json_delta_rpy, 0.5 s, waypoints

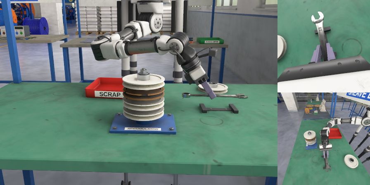R 707 273 59, -4 57 -82, 100 6 0, 19. Base. Camera 1656 139 358, -94 -13 -30, -14 99 -1

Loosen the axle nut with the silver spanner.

{"arm": {"position": {"x": -22.8, "y": -112.2, "z": 45.0}, "rotation": {"roll": 0.4, "pitch": 0.1, "yaw": -9.4}, "grip": 0.00}, "base": {"forward": -0.3, "left": 0.3, "turn_left": 0.0}}
